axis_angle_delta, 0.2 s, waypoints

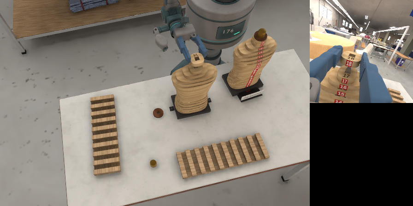R 396 -316 384, 100 -2 0, -2 -100 0, 50. Base. Camera 1026 -605 1283, -47 10 -88, 29 96 -5

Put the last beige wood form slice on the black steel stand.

position: 0.0 0.0 -3.4; rotation: -0.04 0.96 0.29 0.3; gripper: 4.0
base: 0.0 0.1 0.0
